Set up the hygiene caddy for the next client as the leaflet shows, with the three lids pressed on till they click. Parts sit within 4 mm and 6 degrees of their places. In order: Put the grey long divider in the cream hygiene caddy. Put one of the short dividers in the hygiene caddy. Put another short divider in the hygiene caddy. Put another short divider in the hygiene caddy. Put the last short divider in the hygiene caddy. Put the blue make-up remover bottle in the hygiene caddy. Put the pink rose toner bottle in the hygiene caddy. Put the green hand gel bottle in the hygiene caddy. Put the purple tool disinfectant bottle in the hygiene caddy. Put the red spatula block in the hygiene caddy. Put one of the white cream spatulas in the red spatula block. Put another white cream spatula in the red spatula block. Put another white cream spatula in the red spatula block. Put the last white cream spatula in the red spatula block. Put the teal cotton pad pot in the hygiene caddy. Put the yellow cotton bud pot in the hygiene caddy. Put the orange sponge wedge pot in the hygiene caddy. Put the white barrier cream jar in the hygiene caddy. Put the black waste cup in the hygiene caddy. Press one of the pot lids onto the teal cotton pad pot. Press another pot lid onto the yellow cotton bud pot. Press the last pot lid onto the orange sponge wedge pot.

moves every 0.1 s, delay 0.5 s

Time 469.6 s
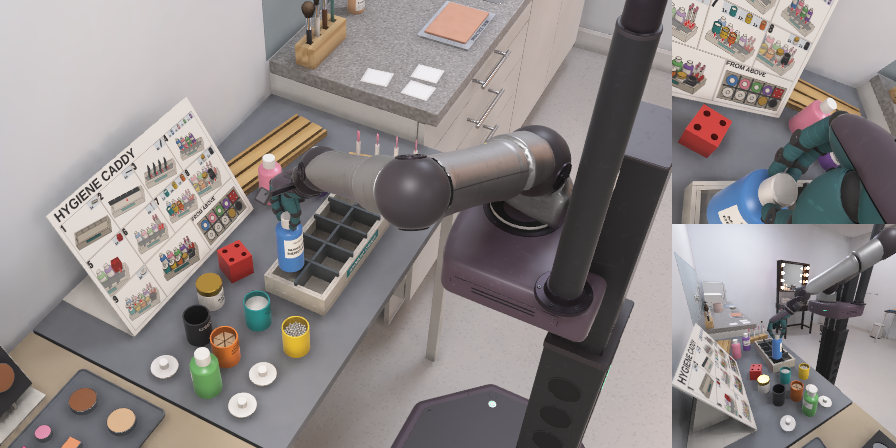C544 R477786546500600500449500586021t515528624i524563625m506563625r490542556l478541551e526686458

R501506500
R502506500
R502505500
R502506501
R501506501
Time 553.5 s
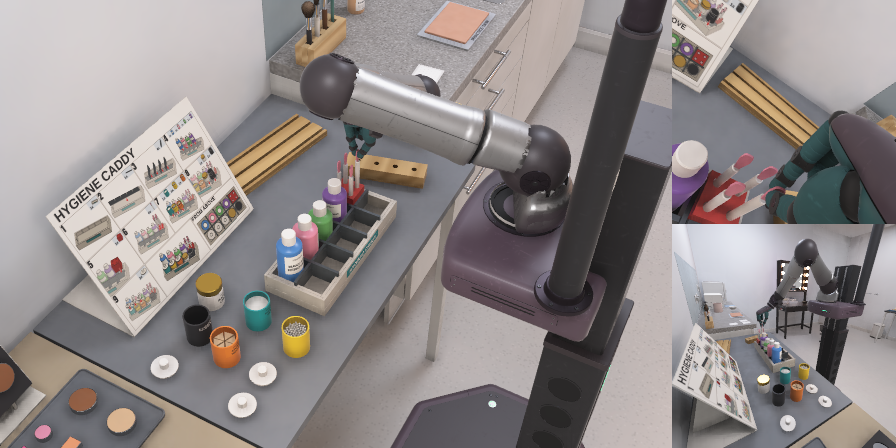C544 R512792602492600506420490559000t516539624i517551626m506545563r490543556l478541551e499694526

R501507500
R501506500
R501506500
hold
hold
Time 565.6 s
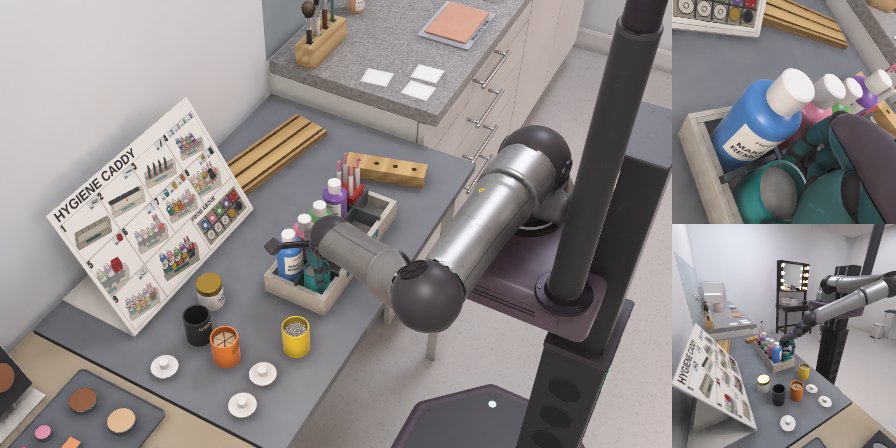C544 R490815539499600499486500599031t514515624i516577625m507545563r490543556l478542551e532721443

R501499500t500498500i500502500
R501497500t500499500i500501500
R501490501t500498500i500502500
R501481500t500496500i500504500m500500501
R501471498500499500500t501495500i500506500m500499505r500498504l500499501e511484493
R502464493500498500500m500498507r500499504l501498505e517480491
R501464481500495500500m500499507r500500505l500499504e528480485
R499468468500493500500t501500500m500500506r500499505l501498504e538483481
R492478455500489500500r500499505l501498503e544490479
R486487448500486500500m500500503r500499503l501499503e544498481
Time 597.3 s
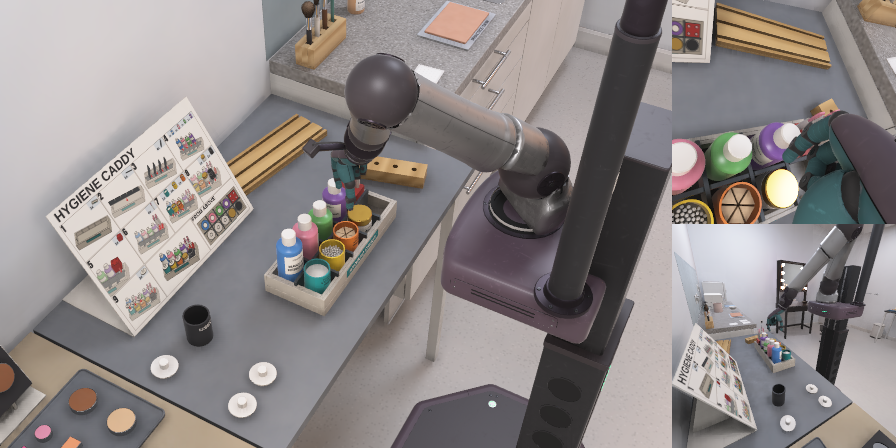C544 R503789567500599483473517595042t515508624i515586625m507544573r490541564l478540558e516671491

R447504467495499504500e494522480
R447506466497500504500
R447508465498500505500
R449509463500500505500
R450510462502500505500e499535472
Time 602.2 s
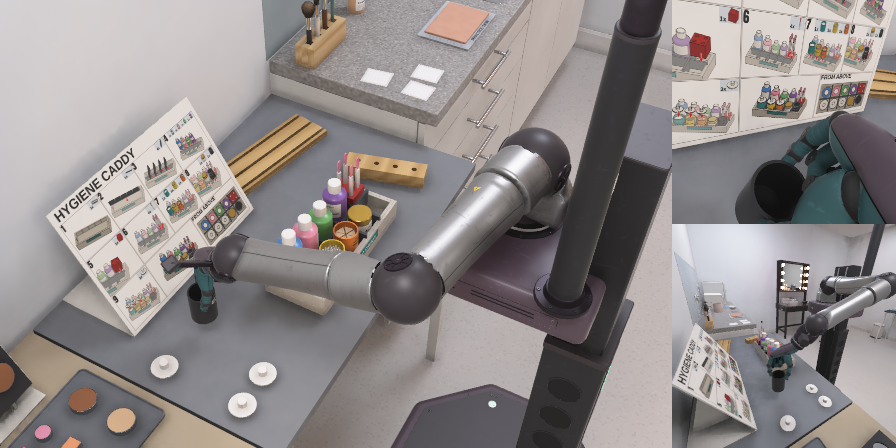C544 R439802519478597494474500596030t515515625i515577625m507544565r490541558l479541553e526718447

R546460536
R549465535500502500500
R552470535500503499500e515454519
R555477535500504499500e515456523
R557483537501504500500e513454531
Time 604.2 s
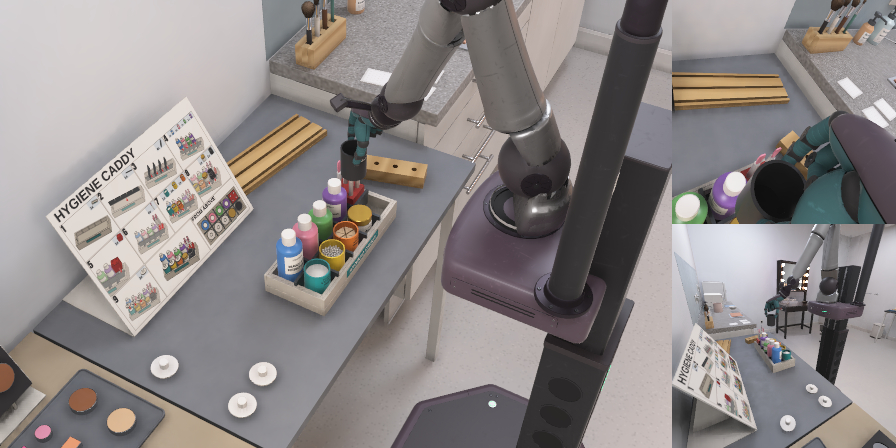C544 R511772582478597497484500599031t515515624i515577625m507545563r490543556l478542551e547644518

R505546502
R503535500
R503521500500501500500
R501510500
hold
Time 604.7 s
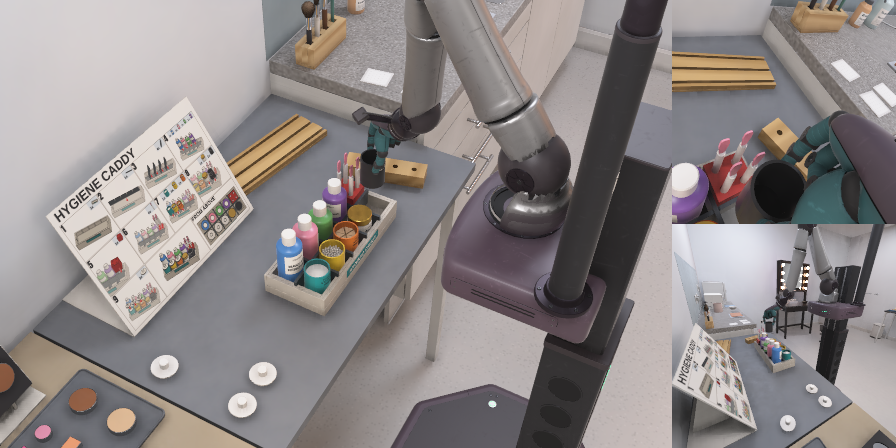C544 R521793593478597497486500599031t515515624i515577625m507545563r490543556l478542551e535658548

hold
hold
hold
hold
R501501499
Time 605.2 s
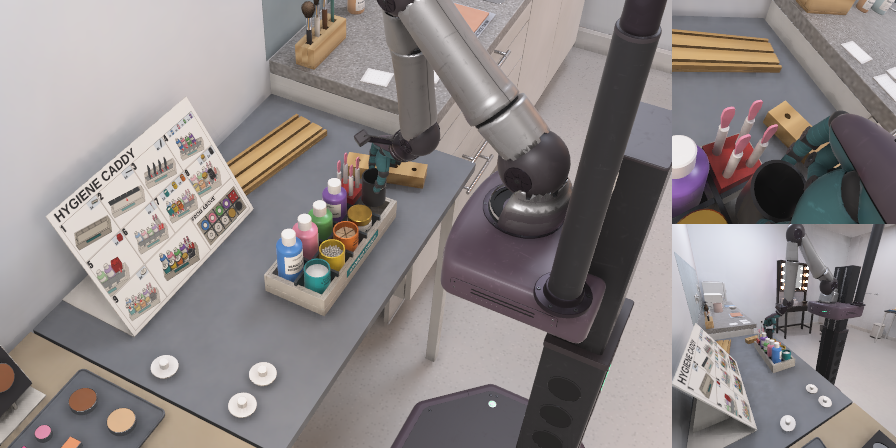C544 R521802593478597497486500599031t515515624i515577625m507545563r490543556l478542551e529667555

R501503499
R501506499
R501506499
R501507500
R501506500
R501506500
R501506500
R501506500
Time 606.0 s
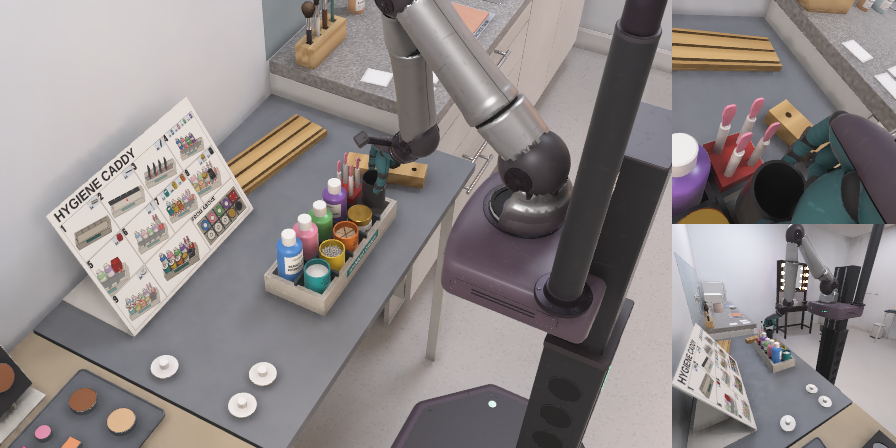C544 R521804593478597497486500599031t515515624i515577625m507545563r490543556l478542551e528669555

R501506500
R501506499
R501506499
R501506499
R501506500
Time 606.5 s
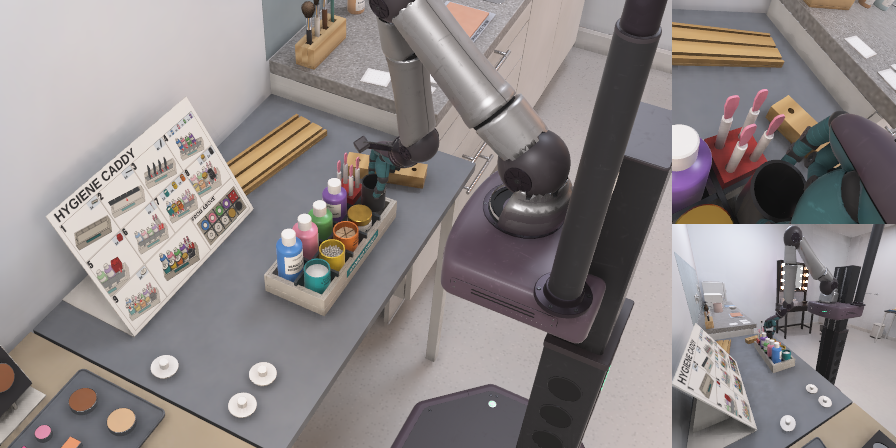C544 R521807593478597497486500599031t515515624i515577625m507545563r490543556l478542551e526671557

R501506500
R501506500
R501506500
R501506500
R501506500
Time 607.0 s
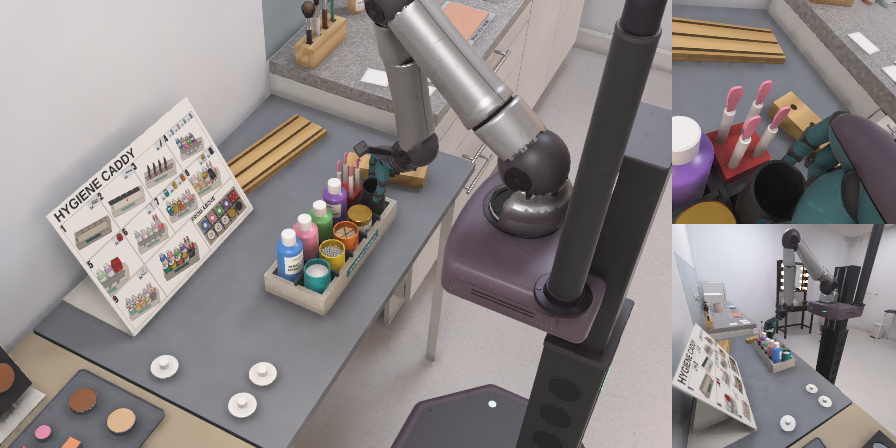C544 R521809593478597497486500599031t515515624i515577625m507545563r490543556l478542551e525674558

R501506500
R501506500
R501506499
R501505499
hold
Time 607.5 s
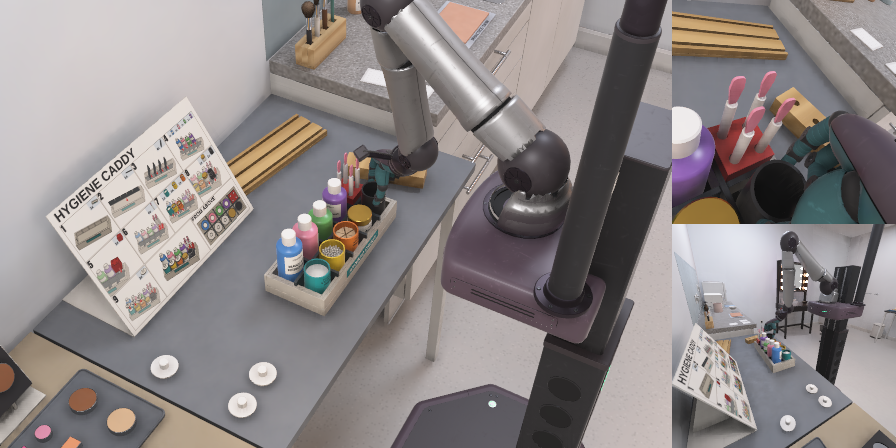C544 R521812593478597497486500599031t515515624i515577625m507545563r490543556l478542551e523677560

hold
R501500500t500512498i502488498
R501499500t500505500i501495500
Rt500499500i500501500
R501497500t500497500i499503500
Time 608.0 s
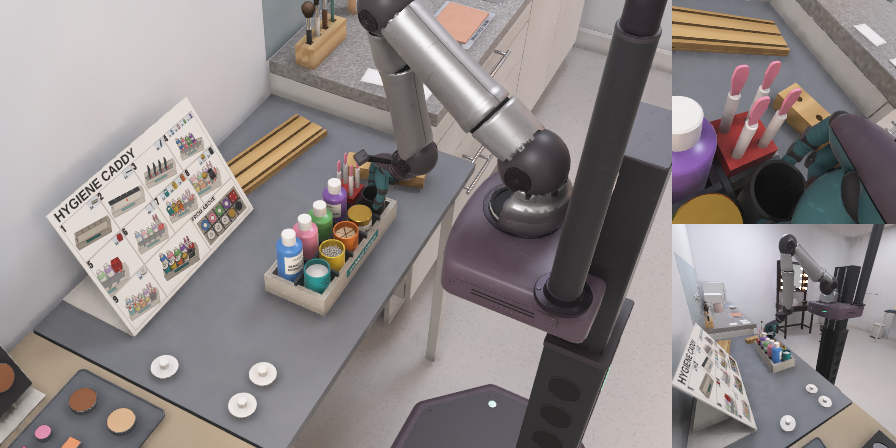C544 R521815593478597497486500599031t515515624i515577625m507545563r490543556l478542551e522680561

R501488500t500496500i499504500
R501477500t500495500i500505500m500499504r500498502l500499501
R500460498t500497500m500498507r500498506l501498505
R498448496t500508500i500493500m499499511r500498510l501497509
R493445488t500513500i500488500
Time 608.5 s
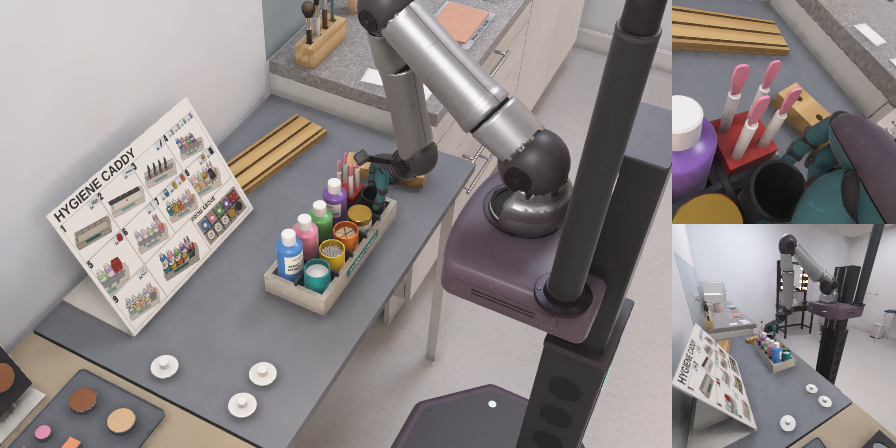C544 R521814593478597497486500599033t515514624i515579626m507545563r490543556l478542551e522679561

R486449479500499500500t500512500i500488500m500501504r500500504
R476460466t500501500i500497500
R467469455500498500500t501505499i501493499m500500499r500500499l500501499
R460479448500498499500t500503500i500497500m500500501r500501500l500501500
R456486445500497499500m500500501r500501500e489495420
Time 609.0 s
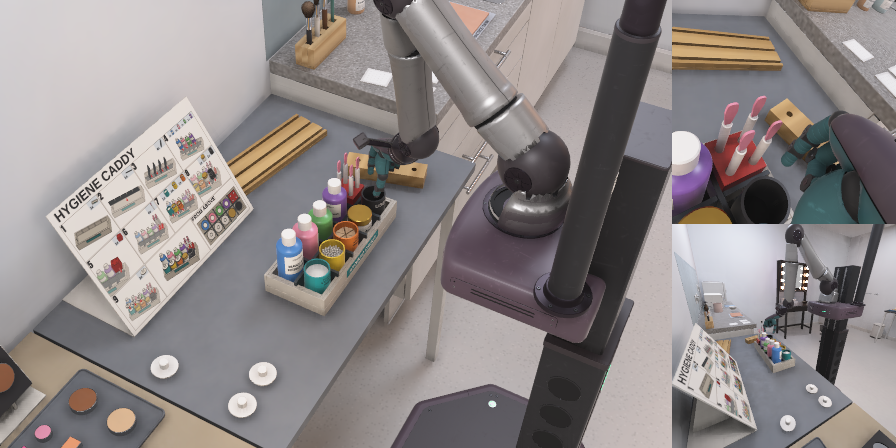C544 R520799592478597497486500599028t515517624i515576626m506543573r490540565l479539559e530663551

R453492445500497498500t500501500i500497500m500501500r500500501e486504417
R451496447501496498500t500501500i499500500e486513412
R449500448501495497500i500501500
R447504450501494497500m500500501
R445506452501493497500
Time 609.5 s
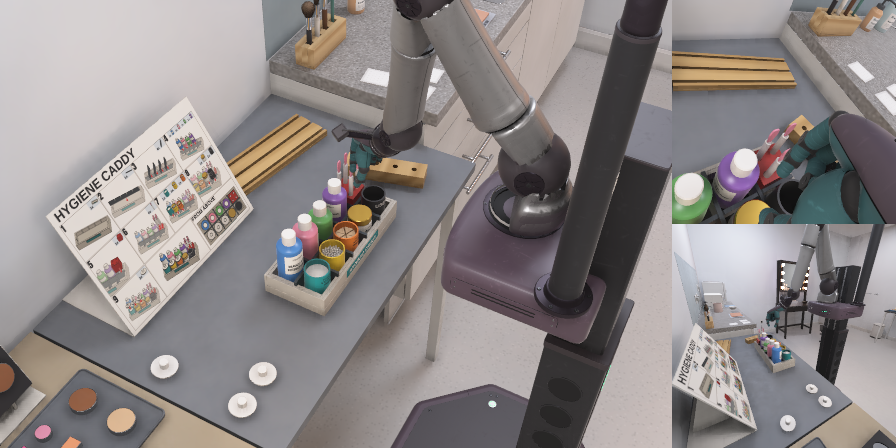C544 R507786574479598497484500599017t515524624i515569626m506543574r490541566l479539559e532653523

R443508453501492497500
R442509454502491496500
R442511455502491496500
R444514456502491496500
R446516456501492497500
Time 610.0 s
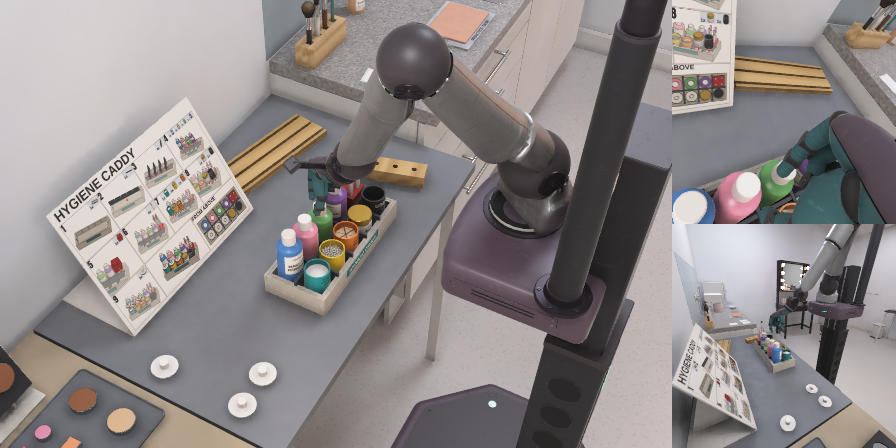C544 R486787554484599497478500597017t515525624i515569626m506544575r490540567l479540560e526665483

R447518455501493497500
R448518454501494497500
R449519453502495497500
R451520452502495498500
R452521452501495498500e495545497
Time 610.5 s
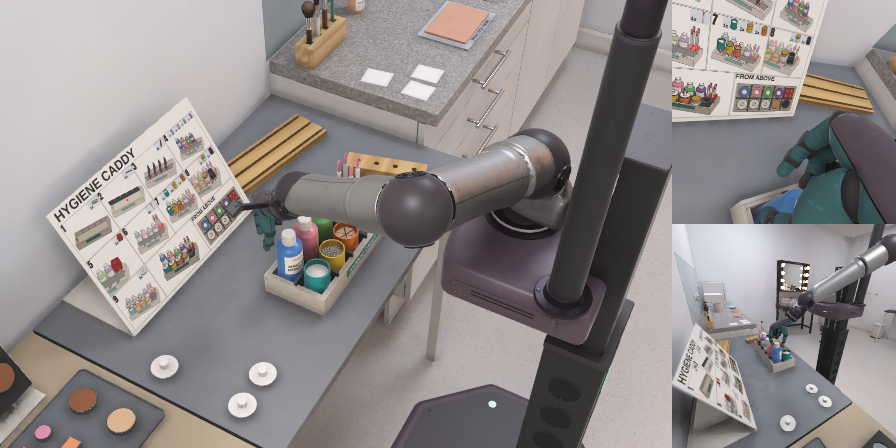C544 R461792535490599497465499594017t515525624i515569626m506544575r490540567l479540560e527696453

R453522452501495498500
R453524453501495498500
R455527454501494498500
R460530460501494498500
R468533468501495498500
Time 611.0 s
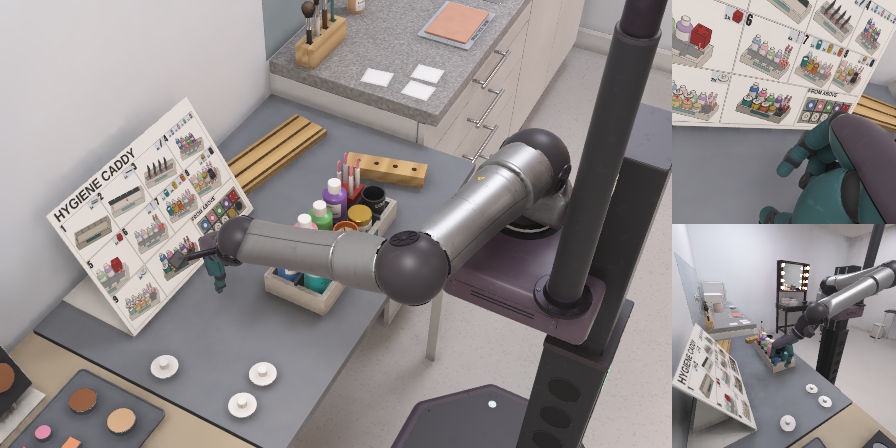C544 R441799517494600499459498591017t515525624i515569626m506544575r490540567l479540560e526712448

R480531479501496499500
R490526488
R497516495500498500500
hold
hold
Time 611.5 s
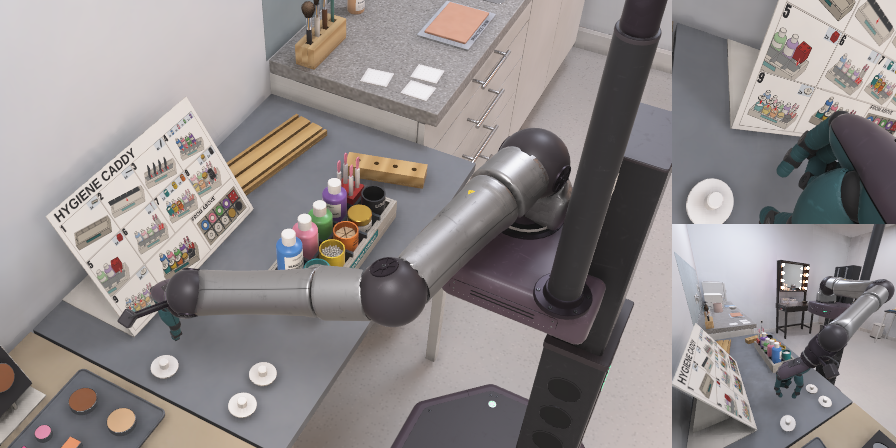C544 R422811498498600501452498588017t515525624i515569626m506544575r490540567l479540560e521729452

hold
hold
hold
hold
hold
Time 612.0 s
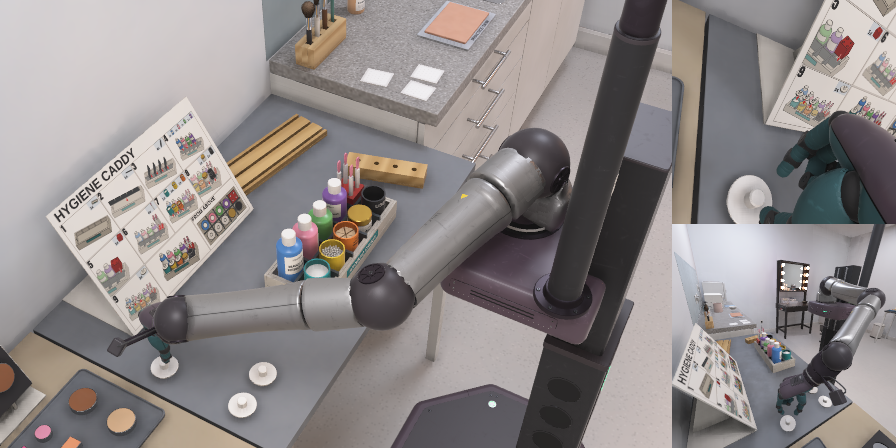C544 R418819494499600502449498586017t515525624i515569626m506544575r490540567l479540560e517737456

R501498500
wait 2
R501508501e499511503
R501517502
R501523502
R501522501
R501519500
R502515500
hold
R501503500
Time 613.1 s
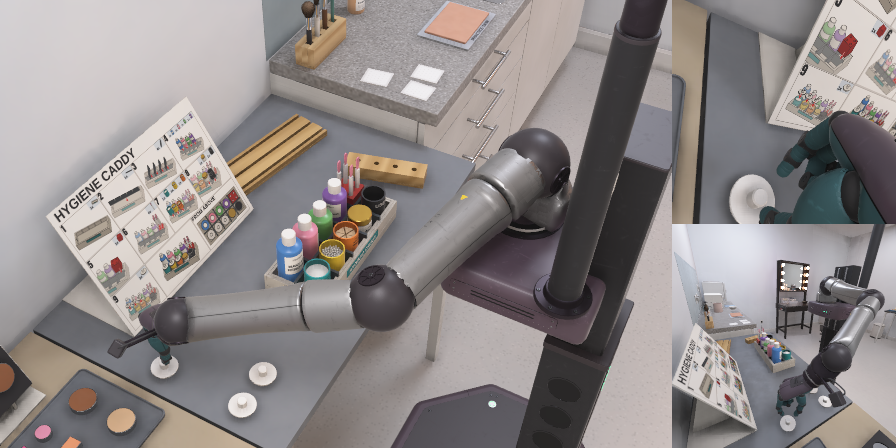C544 R418823494499600502449498586017t515525624i515569626m506544575r490540567l479540560e517741458

hold
Rt500505500i500494500
hold
R502499501t500505500i500494500
Rt500504500i500496500
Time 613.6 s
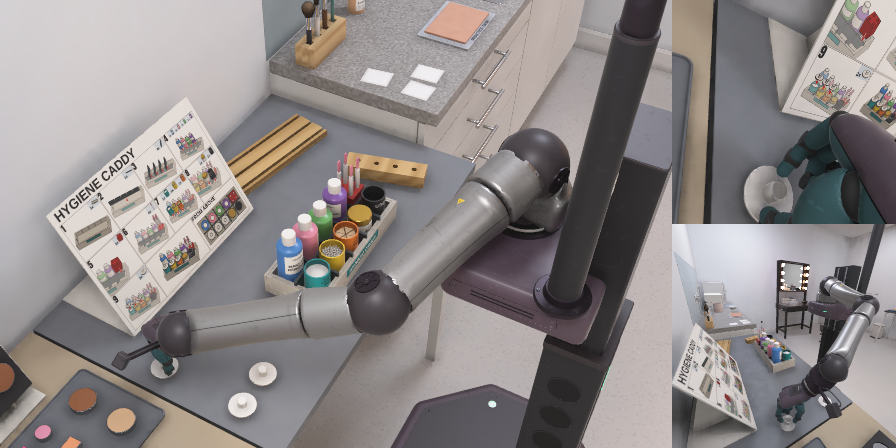C544 R418830494499600502449498586017t515525624i515569626m506544575r490540567l479540560e516745459

Rt500504500i500499500
Rt500504500
Rt500505500
Rt500503499i501493498m500500499r500500499
Rt500506498i501488497m500500497r500500497l500500498
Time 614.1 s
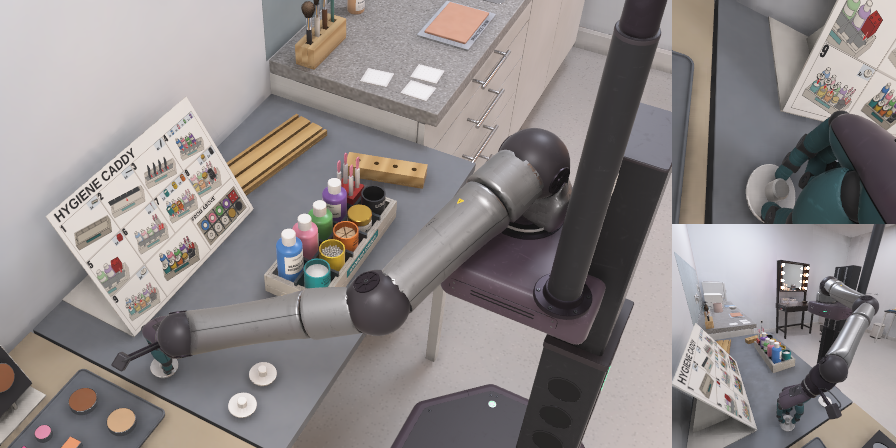C544 R418830494499600502449498586009t515530624i515563626m506544575r490540567l479540560e516745460

Rt501511496i502484495
R501498500t501513496i502487496m500500497r500500497l501500497
R502490501500501500500t501514496i502487496m500500497r500500497
R505479502m500500497r500500497l501501498
R514467508m500500497r500500497l500500498
R526461514500502501500
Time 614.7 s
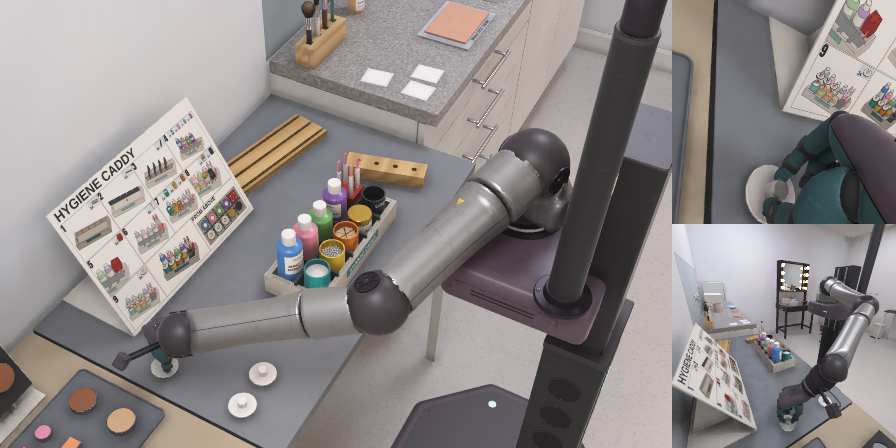C544 R418830494499600501449498586005t515532625i515560625m506544573r490540565l478540559e516745460

R540460522m500500497r500501497l500500498e523466470
R550462525500502500500
R556465527500502500500m500500497r500501498l500501498
R558467527500502500500
R560469527500502499500m500500497r500501498l500501498
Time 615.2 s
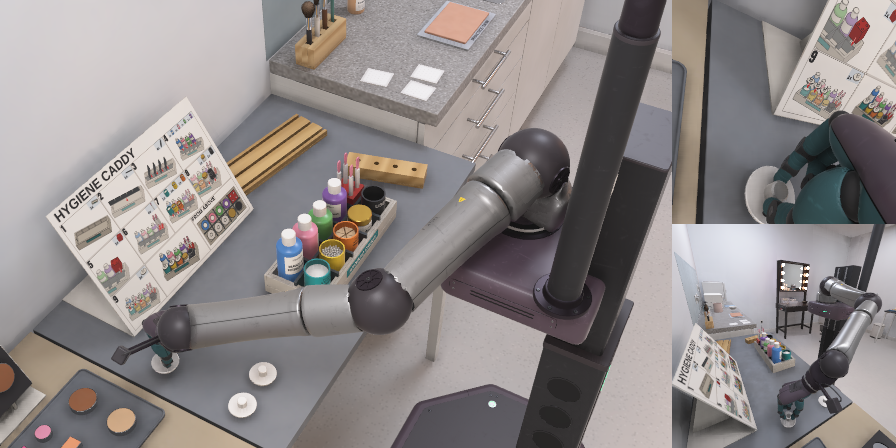C544 R420823495499600501450498586005t515532624i516560626m507544568r490540560l479540555e519738455

R560469526500502499500e527459485
R561470525500502499500e527459488
R561470526501503500500r499501499
R561472527
R561475530501503500500
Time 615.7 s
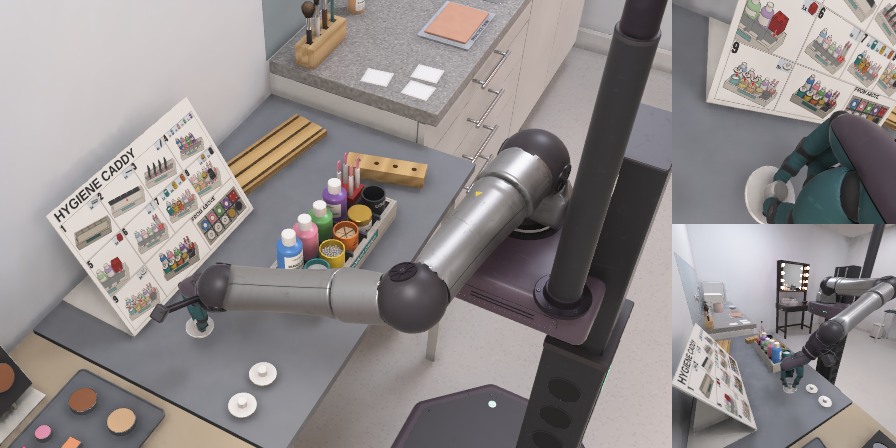C544 R440808506498600501452498588005t515533624i516560626m507545565r490541557l478541552e530720444

R560481534500503499500
R557488539500504499500
R551501544500504499500
R543512547500504500500
R531524540
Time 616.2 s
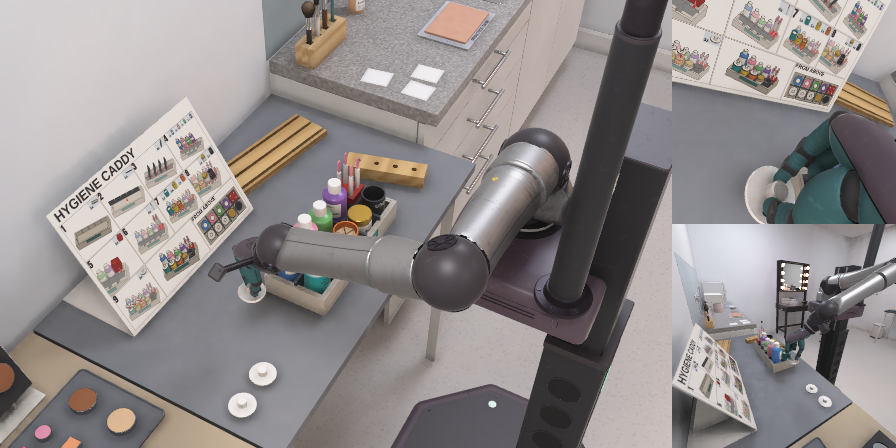C544 R465796516498600501455498589005t515533624i516560626m507545563r490543556l478541551e541701441

R520531529500502500500
R510531516
R505526507
R503516502
R502508500
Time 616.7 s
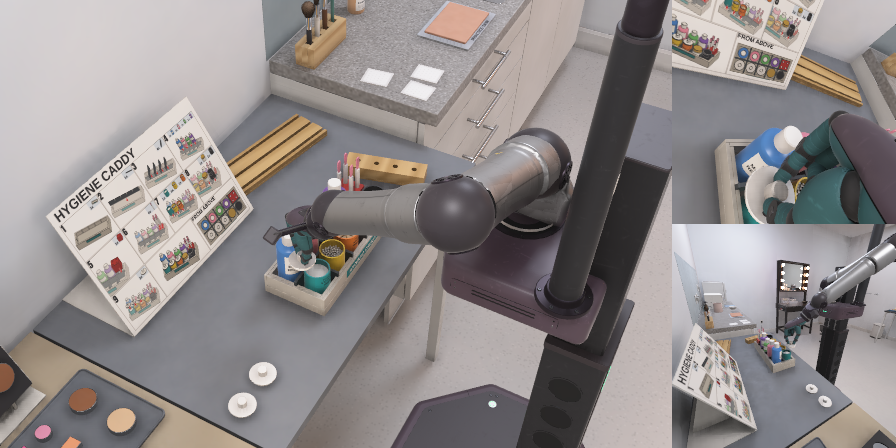C544 R487794533499600501460498591005t515533624i516560626m507544563r490543556l478541551e532681457

hold
hold
hold
hold
hold
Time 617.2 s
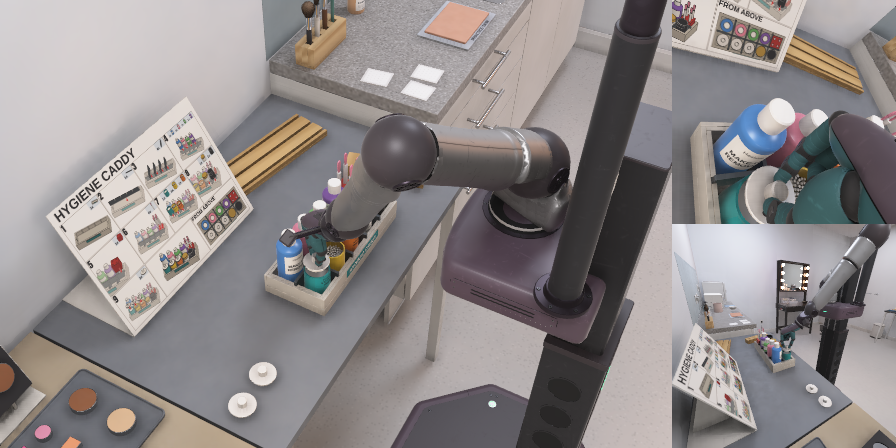C544 R491805539499600501461498592005t515533624i516560626m507544563r490543556l478541551e521680470

R501500501
hold
hold
R502500501
hold
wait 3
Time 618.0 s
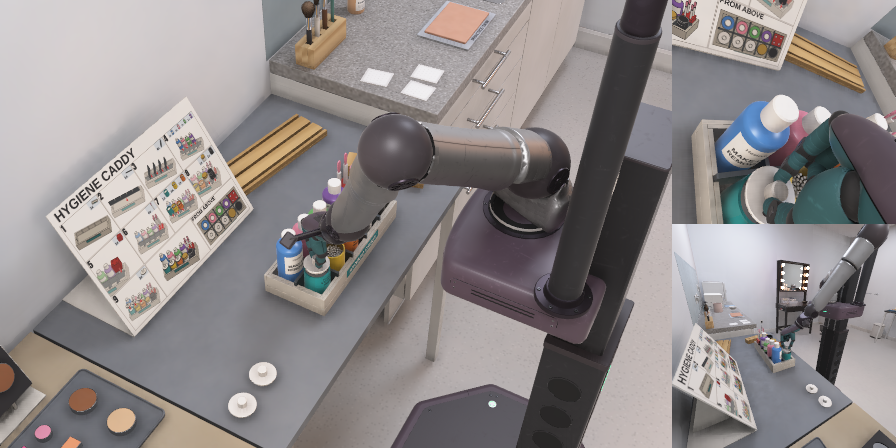C544 R490806539499600501461498592005t515533624i516560626m507544563r490543556l478541551e520680470

R501501501
R501502501
R501504501499500501500
R501505500
R501506500
R501506500500500500500
R501506500
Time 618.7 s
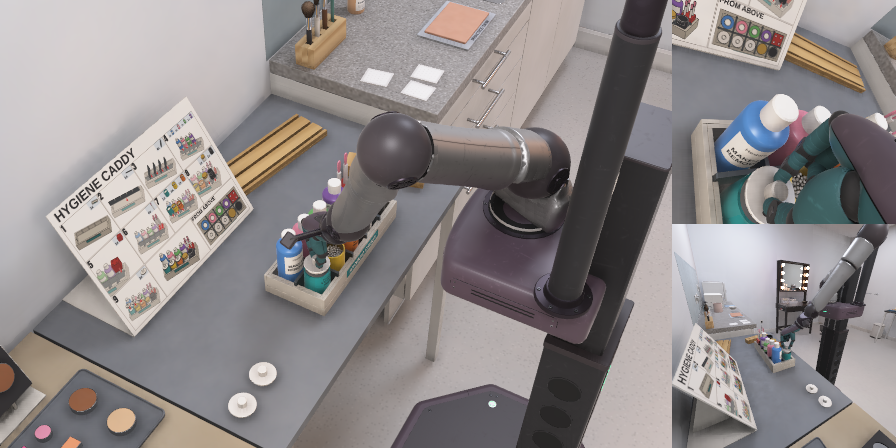C544 R491806539499600501461498592005t515533624i516560626m507544563r490543556l478541551e520680471

R501505501
R501505501
R502505501
R502507501
R501508501
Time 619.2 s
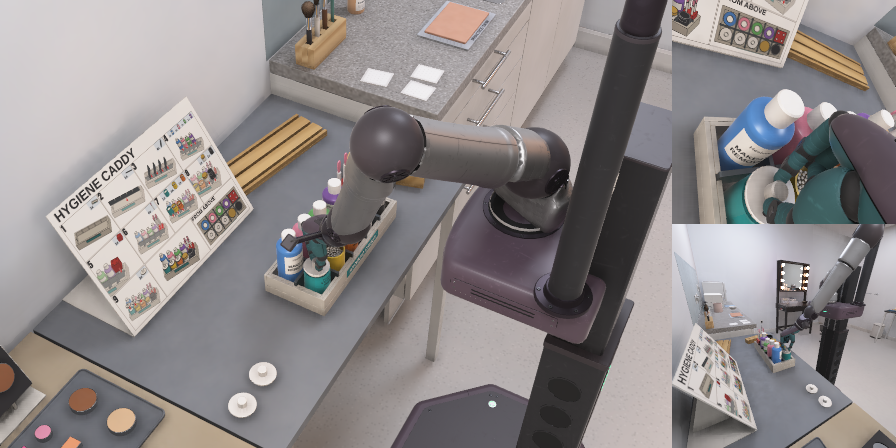C544 R490809539499600501461499592005t515533624i516560626m507544563r490543556l478541551e518680474

R501510500
R501511500
R501511500
R500500501500500500500
R501500500
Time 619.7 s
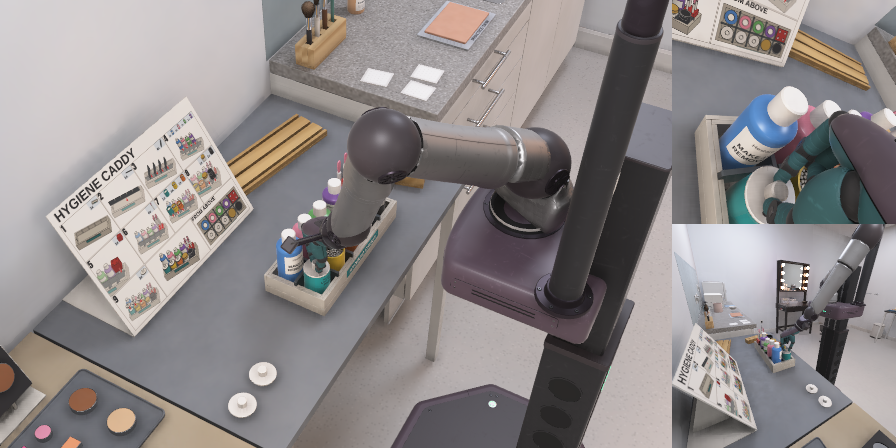C544 R490809539498600501461499592005t515532624i516560626m507544563r490543556l478541551e517681475

hold
hold
hold
hold
R501500500500500499500t501509497i502491497
